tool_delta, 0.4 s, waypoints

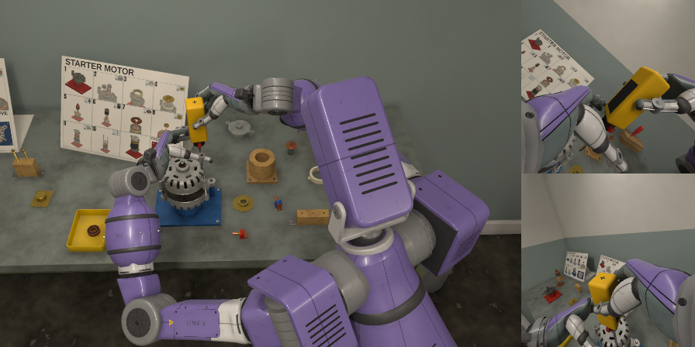R -131 761 883, -68 71 -18, -37 -13 92, 34, tips 24 28 127, 20 79 127, 3 75 128, -13 71 123. L -130 839 881, 90 26 36, 38 0 -93, 96, tips 15 13 123, 21 -106 124, 4 -107 125, -13 -107 122. Base. Camera 1151, 2 73 68, 100 -2 0

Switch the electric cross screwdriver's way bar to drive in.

R500500499500500500485t494540484i501484498m501487497r501490498 L496500489474511505500t500500500i500501500m500500499r500500500
